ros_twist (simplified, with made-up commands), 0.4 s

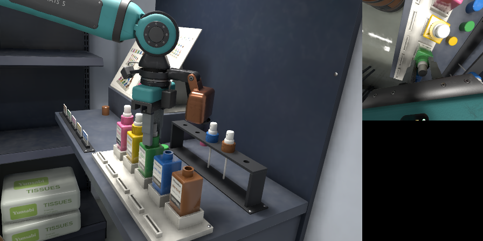R 697 -101 925, 0 0 -100, 53 85 0, 31. Camera 650 -708 1165, 17 94 -31, 99 -15 9

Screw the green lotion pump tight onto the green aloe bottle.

twist: {linear: {x: 0.000, y: 0.000, z: -0.001}, angular: {x: 0.00, y: 0.00, z: -2.06}}
gripper: {position: 0.024}
